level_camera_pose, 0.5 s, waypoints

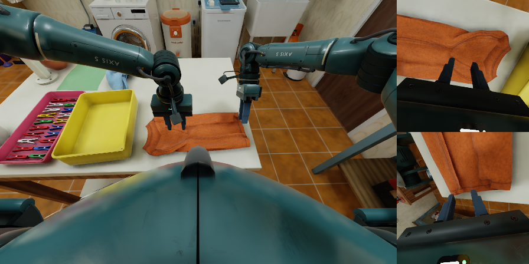R 164 415 352, -2 84 -55, 4 55 84, 35. L -74 399 304, -1 100 0, -100 -1 -2, 36. Base. Head 0 55. Camera 1355, 0 82 57, 100 0 0
R541604338498584445504555584035 L482600326499600500400499498036 B500500500 E500500

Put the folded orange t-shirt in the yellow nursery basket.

R541599345491593464557534575035 L498593321495600508400495497036
